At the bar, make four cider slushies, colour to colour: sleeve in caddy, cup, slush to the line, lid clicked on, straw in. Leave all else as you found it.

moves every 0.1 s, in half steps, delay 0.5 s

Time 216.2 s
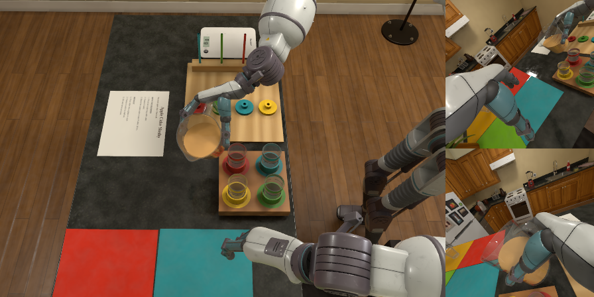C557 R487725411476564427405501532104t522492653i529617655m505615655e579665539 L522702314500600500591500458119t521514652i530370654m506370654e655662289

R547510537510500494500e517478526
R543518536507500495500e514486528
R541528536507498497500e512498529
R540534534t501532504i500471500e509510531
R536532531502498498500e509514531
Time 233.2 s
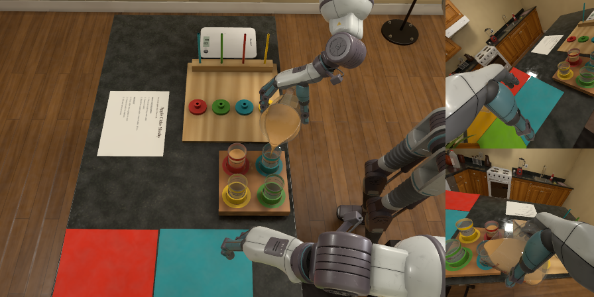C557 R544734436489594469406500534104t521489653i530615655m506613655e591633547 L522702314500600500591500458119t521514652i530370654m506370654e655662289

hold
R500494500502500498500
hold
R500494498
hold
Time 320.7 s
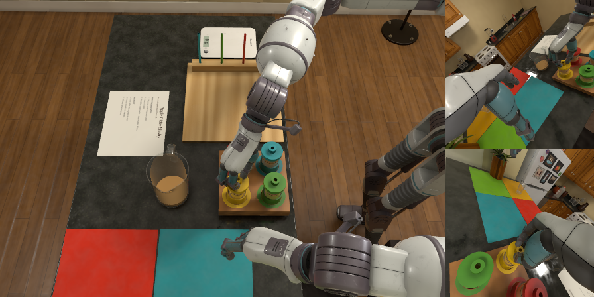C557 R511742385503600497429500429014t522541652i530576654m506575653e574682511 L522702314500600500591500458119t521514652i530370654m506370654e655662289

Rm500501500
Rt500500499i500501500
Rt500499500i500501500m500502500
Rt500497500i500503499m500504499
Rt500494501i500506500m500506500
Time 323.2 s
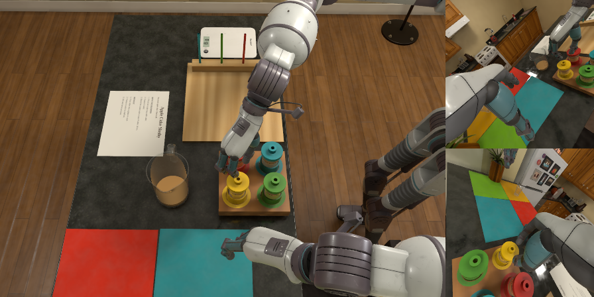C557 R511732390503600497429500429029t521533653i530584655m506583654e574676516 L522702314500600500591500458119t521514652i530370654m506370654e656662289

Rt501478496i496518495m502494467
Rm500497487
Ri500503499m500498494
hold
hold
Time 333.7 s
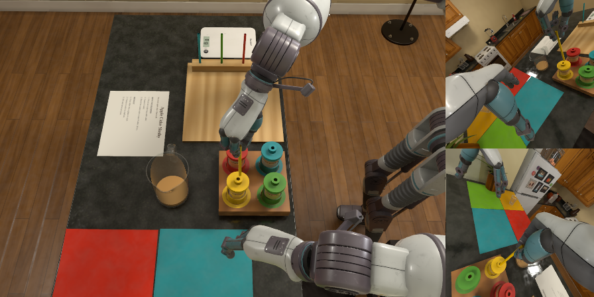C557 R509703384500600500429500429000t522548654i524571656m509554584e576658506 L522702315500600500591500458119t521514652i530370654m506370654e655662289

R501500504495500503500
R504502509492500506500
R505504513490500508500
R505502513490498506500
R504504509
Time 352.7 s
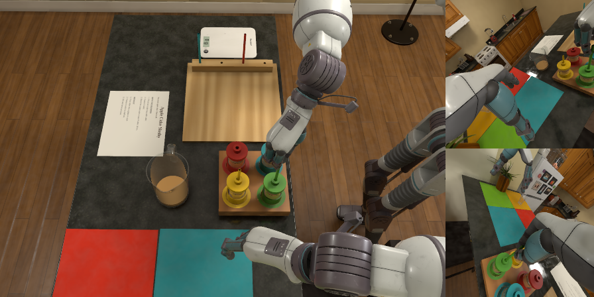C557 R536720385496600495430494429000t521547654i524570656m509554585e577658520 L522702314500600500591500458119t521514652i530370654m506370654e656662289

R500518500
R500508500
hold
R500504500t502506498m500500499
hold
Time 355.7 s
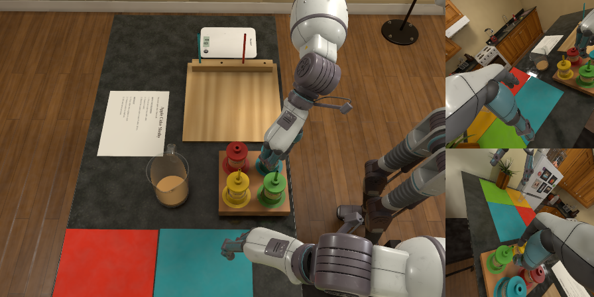C557 R535724391496600495430493429012t521535653i523581655m509554593e577661525 L522702314500600500591500458119t521514652i530370654m506370654e656661289

R485498609502500498500e535506588
R483500609502500498500e538506585
R483500609e541506581
R483500611e543508580
R483500611502500498500e546508576
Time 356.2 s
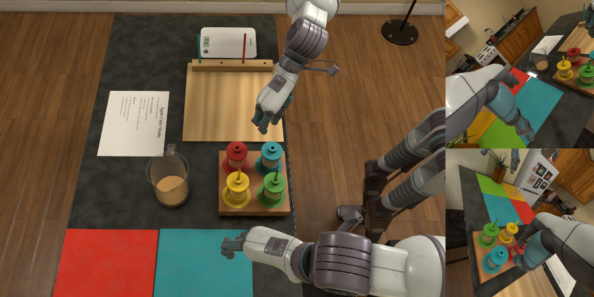C557 R531723420497600496430495429013t521535653i523581655m509554593e583661549 L522702314500600500591500458119t521514652i530370654m506370654e656662289

R483498609e547510572
R483496609502500498500e548510566
R483500609e549512564
R483498611502500498500e550510561
R483498611e549512556
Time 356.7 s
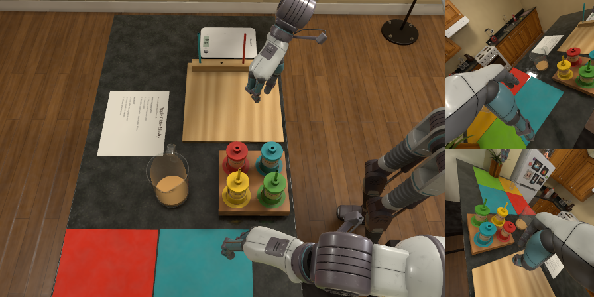C557 R527723448497600497430496429013t521535653i523581655m509554593e593663572 L522702314500600500591500458119t521514652i530370654m506370654e656662289

R483498611502500498500e550512552
R483500609e549512548
R483498609e547512544
R483500609503500497500e544514541
R483498609e541512536
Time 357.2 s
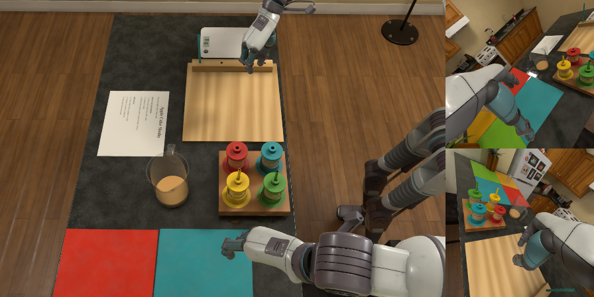C557 R524722476498600498430497429013t521535653i523581655m509554593e606666589 L522702314500600500591500458119t521514652i530370654m506370654e656661289

R485500603e540512534
R487498585e533508526
R490500561
R495504532
R498514510
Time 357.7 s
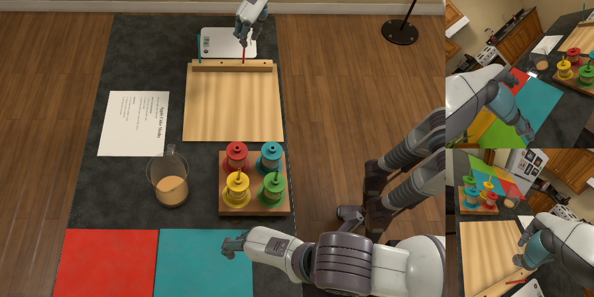C557 R520722505499600499430499429013t521535653i523581655m509554593e619669602 L522702314500600500591500458119t521514652i530370654m506370654e656661289

R498516500
R498514498
R500510500
hold
R500502500
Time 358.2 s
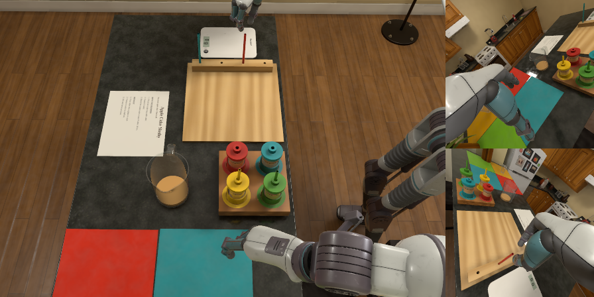C557 R518723521500600500430499429013t521535653i523581655m509554593e626672608 L522702315500600500591500458119t521514652i530370654m506370654e656661289

hold
hold
hold
R498516500t500503500i500499500
R498532500t500505500i501496500
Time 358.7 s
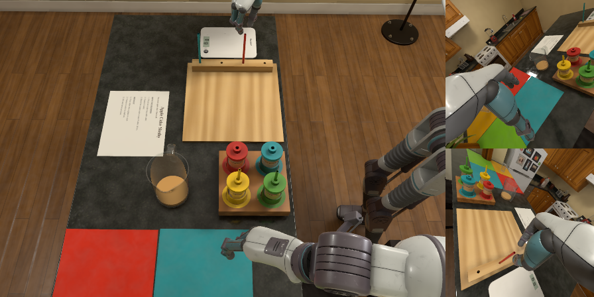C557 R517725521500600500430500429013t521535653i523581655m509554593e626673608 L522702314500600500591500458119t521514652i530370654m506370654e656661289

R498548500t500504499i500497499m500500499
R498548500t500501500i500499500m499500500e500512500
R500544500
R500530500t500503500i500498500m500500499
R502520500t500501500i500500501m501500500
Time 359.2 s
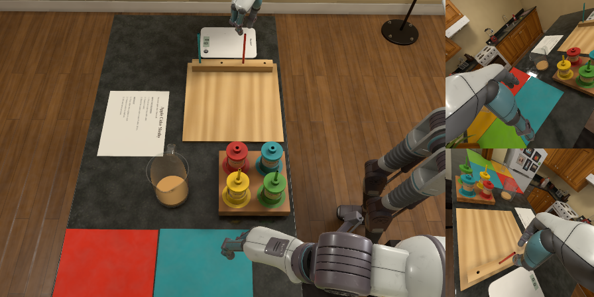C557 R517727521500600500430500429011t522536653i523581655m509554593e626673607 L522702314500600500591500458119t521514652i530370654m506370654e656661289

R500510500i500499500
Rt500504499i501496499m500500498
Rt500499500i500499500m500500501
Rt500502500i500497500
Rt500502501i500497501
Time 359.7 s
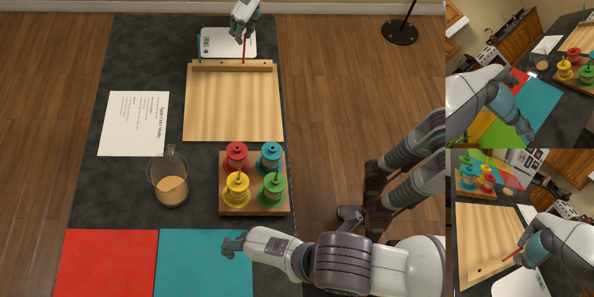C557 R517738521500600500430500429006t522540653i523578655m508554592e625677607 L522702314500600500591500458119t521514652i530370654m506370654e656661289

R500498500i501495500
Rt500504500i501495500
Rt500505500i501494500
Rt499505500i500495500
Rt500501499i500498499
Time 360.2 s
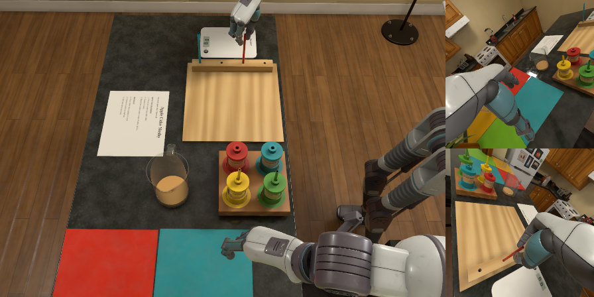C557 R517738521500600500430500429003t522541653i524575655m509554593e625678607 L522702314500600500591500458119t521514652i530370654m506370654e656661289

Rt500504498i500496498m500500497
Ri501496498m500499496
Rt501506499i501495499
Rm500500496
Rm500500496
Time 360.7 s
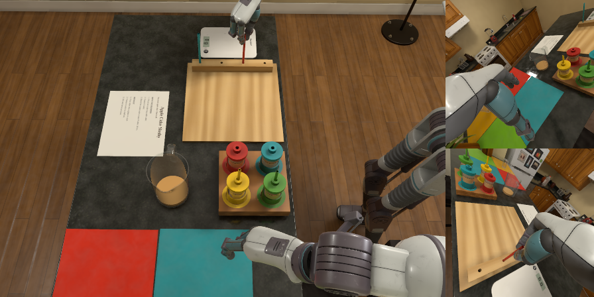C557 R517738521500600500430500429000t521545654i524570656m509554593e625678607 L522702314500600500591500458119t521514652i530370654m506370654e656661289

hold
Ri501494498m500500497
hold
hold
R500478500
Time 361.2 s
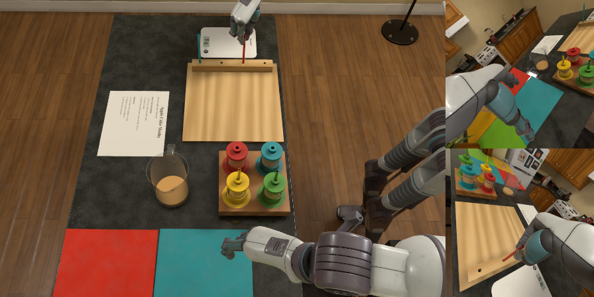C557 R517738521500600500430500429000t521546653i525570655m509554589e625678607 L522702314500600500591500458119t521514652i530370654m506370654e656661289

R501454496
R499430477
R498426454e478462481
R495440423e460462466
R494460400e449468455
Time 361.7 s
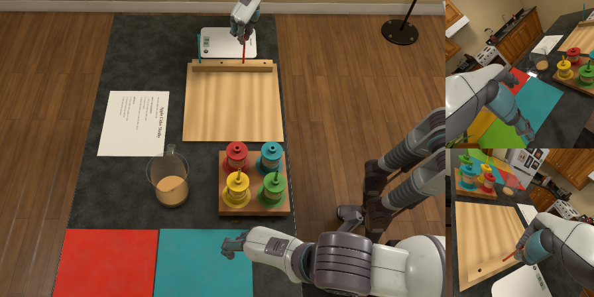C557 R517738521500600500430500429000t522546654i525569655m509554584e625678607 L522702314500600500591500458119t521514652i530370654m506370654e656661289

R493478388e442476450
R490476389e443474446
R492476391e443476442
R494470392e447474437
R494474390e446474432
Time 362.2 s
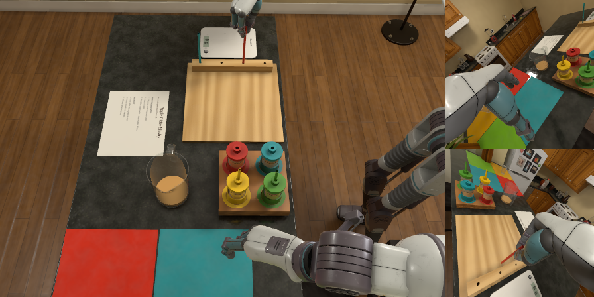C557 R516722510500600500430500429000t522546654i525569655m509554584e622671604 L522702315500600500591500458119t521514652i530370654m506370654e656661289

R494476390e446476430
R492478390e449478427
R492474390e452476423
R490470391e455472420
R494478392e455478418
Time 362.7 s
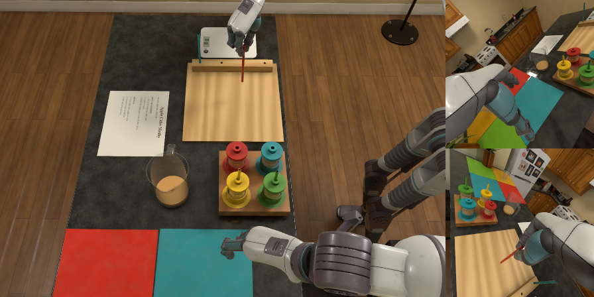C557 R514716482500600500430500429000t522546654i525569655m509554584e607664590 L522702315500600500591500458119t521514652i530370654m506370654e655661289

R494478392e458480415
R494472390e465476412
R494474390e468478408
R492476390e468482405
R492476391e473484404
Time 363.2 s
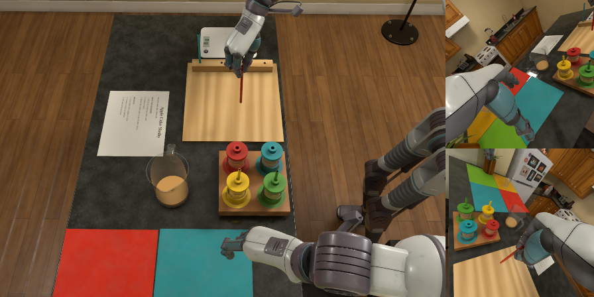C557 R512710454500600500430500429000t522546654i525569655m509554584e594658570 L522702314500600500591500458119t521514652i530370654m506370654e656661289

R493478396e476486406
R494484417e484488425
R496494444
R498502475
R499508494
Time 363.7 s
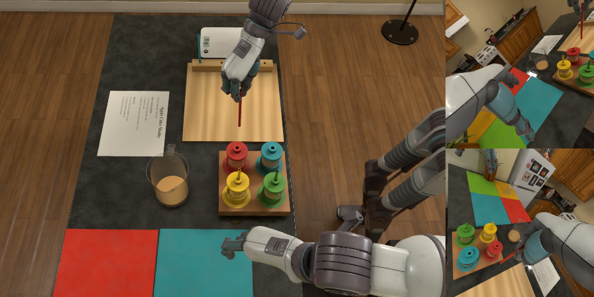C557 R510703425500600500430500429000t522546654i525569655m509554584e584652547 L522702314500600500591500458119t521514652i530370654m506370654e656661289

R500514502
R500510502
R500508500
R500506500
hold
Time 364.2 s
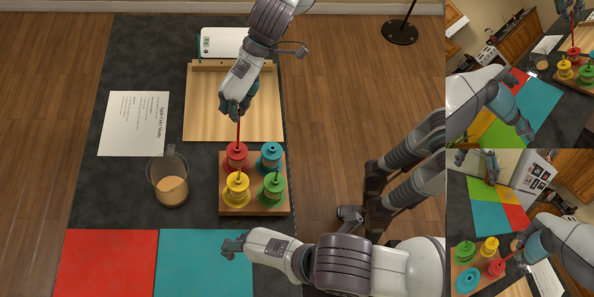C557 R509701409500600500430500429000t522546654i525569655m509554584e580650530 L522702314500600500591500458119t521514652i530370654m506370654e656661289

hold
hold
hold
hold
R500502502
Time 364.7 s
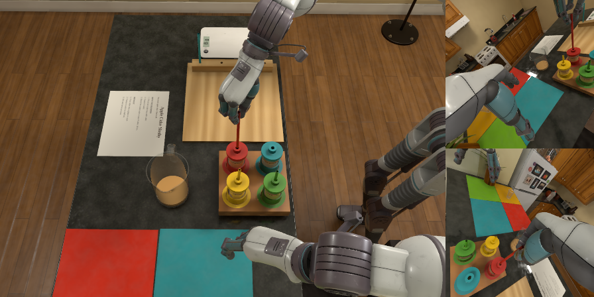C557 R509703410500600500430500429000t522546654i525569655m509554584e580652531 L522702314500600500591500458119t521514652i530370654m506370654e656661289

R501504506
R501506506
R502506502
R500506500
R500508498
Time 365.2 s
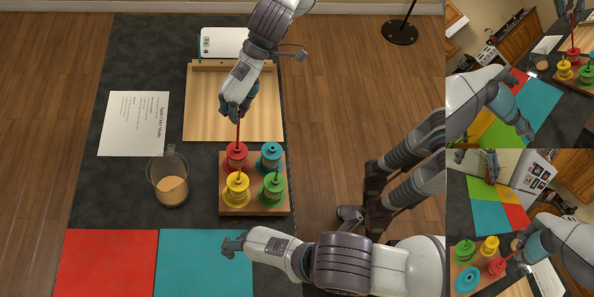C557 R509703410500600500430500429000t522546654i525569655m509554584e580652531 L522702314500600500591500458119t521514652i530370654m506370654e656661289

R500508498t502505498i500495498m500501499
R500506498
R500506500
R500508500
R500508502
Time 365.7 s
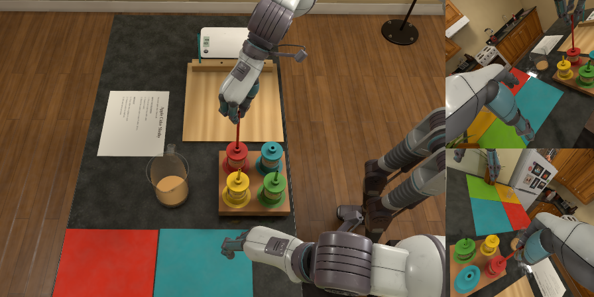C557 R509705411500600500430500429000t522546654i525569655m509554584e580653532 L522702315500600500591500458119t521514652i530370654m506370654e656661289

R500506500
hold
hold
hold
R500508500
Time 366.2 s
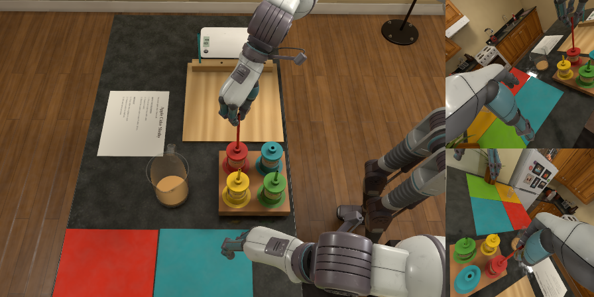C557 R509707411500600500430500429000t522546653i524569655m509555583e580654532 L522702314500600500591500458119t521514652i530370654m506370654e656661289

R500522500
R500540500e497514503
R502554502500500502500e498518508
R503564503497500503500e497526512
R503570505e495532513
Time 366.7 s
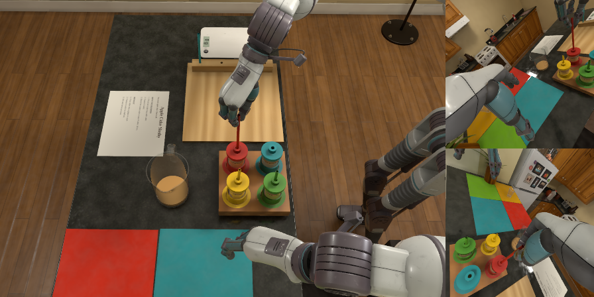C557 R509707410500600500430500429000t522546653i524569655m509555583e580654532 L522702314500600500591500458119t521514652i530370654m506370654e656661289

R502570502e494534509
R500566502e495534505
R500554500e498526502
R500546500
R502534500
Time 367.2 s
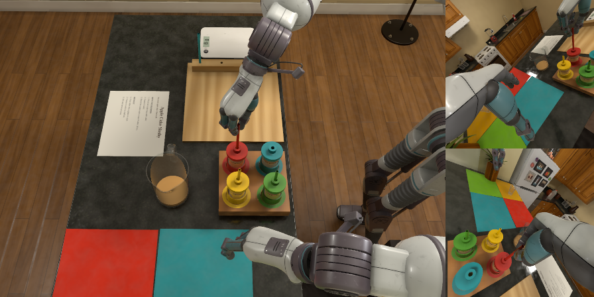C557 R509720411498600499430498429000t522546653i524569655m509555583e579658533 L522702314500600500591500458119t521514652i530370654m506370654e656661289

R500522500
hold
R500504500
Rt500505499i501495499
hold
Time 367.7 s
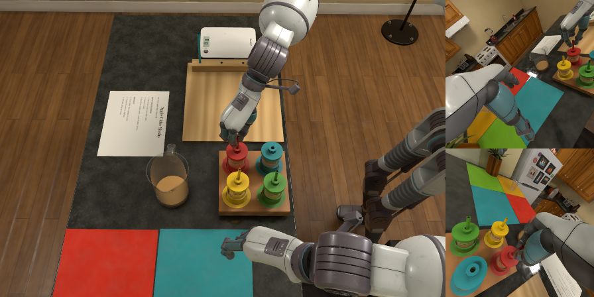C557 R509734411498600499430498429000t522546653i524569655m509555583e578666534 L522702314500600500591500458119t521514652i530370654m506370654e656661289

Rt500504499i501496499
Rt500501499i500499499
R498500500t501500500i500500499
Rt500499500i499501500
Rt500499500i500501500
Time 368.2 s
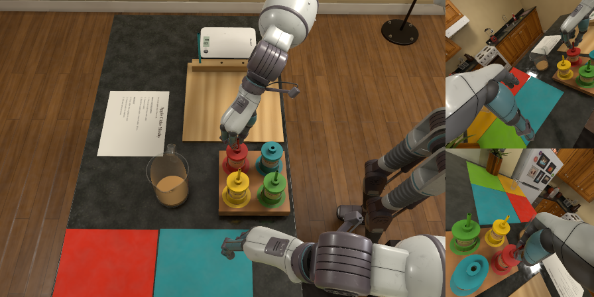C557 R509736411498600499430498429000t522546653i524570655m509555583e578667534 L522702314500600500591500458119t521514652i530370654m506370654e656661289

Rt500499500i500501500
Rt500497500i499503500
Rt500495500i499506500m500500503
Rm500499506
Rm500500506
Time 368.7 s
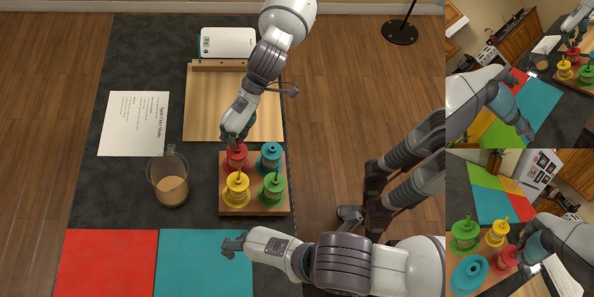C557 R509736411498600499430498429000t522544653i524571655m509555583e578667534 L522702314500600500591500458119t521514652i530370654m506370654e656661289

Rm500499504
Rt499499500m500500503
Rm499500503
hold
R502496500
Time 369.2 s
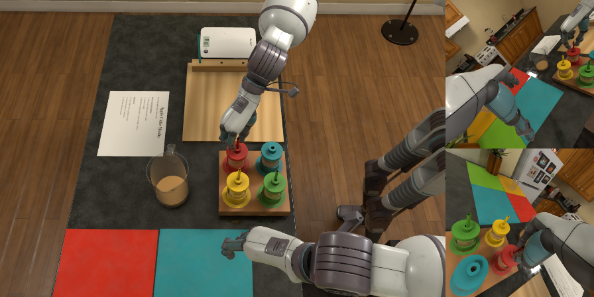C557 R509736411498600499430498429005t522540653i524576655m509554588e578667534 L522702314500600500591500458119t521514652i530370654m506370654e656661289

R502478500m500500501
R499456504t500498500i500502500
R492438525t500496500i499504500e510468521
R486436550e514468538
R478456579e518482557
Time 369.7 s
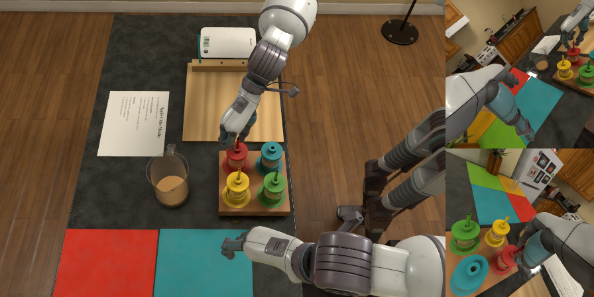C557 R509736411498600499430498429007t521539653i523577655m508554592e578667534 L522702314500600500591500458119t521514652i530370654m506370654e656661289

R471482598i500501500e519502568
R467500609e520512572
R467500609e523514571
R468498605e524512567
R468496604e523512561
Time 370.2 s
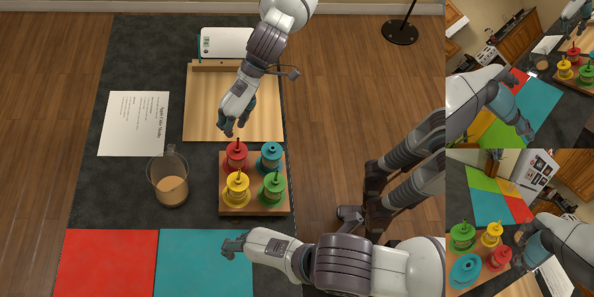C557 R508724417498600499430497429012t521535653i523581655m508554593e579662538 L522702314500600500591500458119t521514652i530370654m506370654e656661289

R470498604e524514557
R470498606e524516555
R467500607500500498500e523514550
R467502607
R467498607502502498500
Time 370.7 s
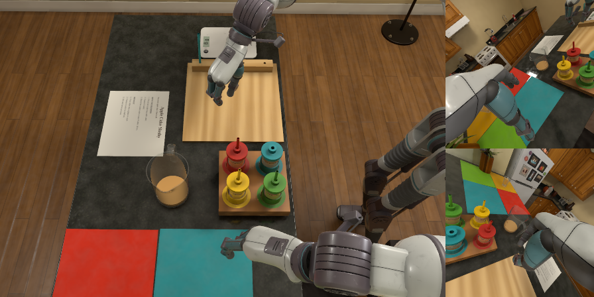C557 R500723445498600498430497429012t521535653i523581655m508554593e585664556 L522702315500600500591500458119t521514652i530370654m506370654e656661289

R468494605
R470498604e521512534
R470502606e520512531
R468498605e518510529
R468500605e515512524
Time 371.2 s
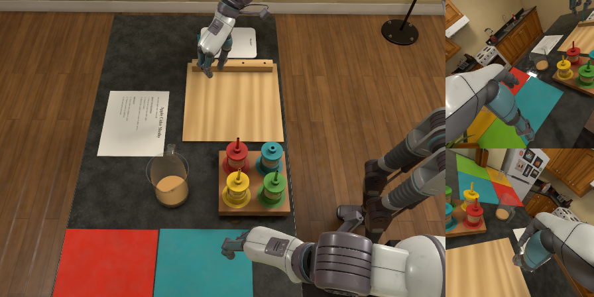C557 R493723469499600499430498429012t521535653i523581655m508554593e591668570 L522702314500600500591500458119t521514652i530370654m506370654e656662289

R468500605e512512519
R469496602e509508514
R475498581502500498500
R485502558
R491506529
